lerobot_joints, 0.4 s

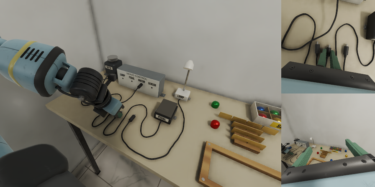R joints 20 70 86 142 -75 68 15, 323 -349 1229, 90 42 -7, 43 -89 18, 110. L joints -6 117 27 134 -109 53 68, 462 317 857, 41 -3 -91, -5 -100 1, 13. Torso joints 329. Base. Head 33 38. Camera 212 46 1242, 66 42 -62, 54 -84 0
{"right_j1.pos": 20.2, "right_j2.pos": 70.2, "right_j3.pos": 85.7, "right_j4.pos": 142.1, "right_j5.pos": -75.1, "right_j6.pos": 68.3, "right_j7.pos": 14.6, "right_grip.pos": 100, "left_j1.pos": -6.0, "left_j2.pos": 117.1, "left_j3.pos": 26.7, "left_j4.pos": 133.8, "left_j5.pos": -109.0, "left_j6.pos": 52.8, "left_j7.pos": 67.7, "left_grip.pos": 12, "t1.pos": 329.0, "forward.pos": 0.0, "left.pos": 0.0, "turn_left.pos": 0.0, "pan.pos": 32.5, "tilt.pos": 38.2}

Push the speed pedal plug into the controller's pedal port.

{"right_j1.pos": 20.2, "right_j2.pos": 70.2, "right_j3.pos": 85.6, "right_j4.pos": 142.1, "right_j5.pos": -75.2, "right_j6.pos": 68.3, "right_j7.pos": 14.5, "right_grip.pos": 100, "left_j1.pos": 3.6, "left_j2.pos": 116.2, "left_j3.pos": 28.5, "left_j4.pos": 132.9, "left_j5.pos": -96.5, "left_j6.pos": 58.3, "left_j7.pos": 59.8, "left_grip.pos": 0, "t1.pos": 329.0, "forward.pos": 0.0, "left.pos": 0.0, "turn_left.pos": 0.0, "pan.pos": 32.5, "tilt.pos": 38.2}
